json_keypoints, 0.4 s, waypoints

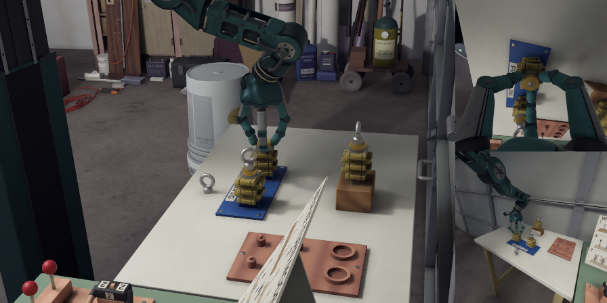R 494 144 91, 1 1 -100, 100 -10 1, 33, tips 0 -25 153, 22 12 152, -21 12 153. Base. Camera 1071 -977 647, -47 78 -42, 87 49 -5
{"arm": {"points": [493.0, 143.6, 211.2, 467.6, 146.8, 91.0, 520.5, 141.6, 91.4], "thumb": [0.0, -25.0, 152.6], "index": [21.5, 12.4, 152.1], "middle": [-21.5, 12.4, 152.5]}, "base": [0.0, 0.0, 0.000]}

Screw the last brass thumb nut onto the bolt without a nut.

{"arm": {"points": [492.4, 144.0, 211.4, 475.4, 125.1, 91.1, 510.9, 164.3, 91.6], "thumb": [0.0, -25.1, 152.5], "index": [21.5, 12.0, 152.1], "middle": [-20.7, 12.1, 152.4]}}
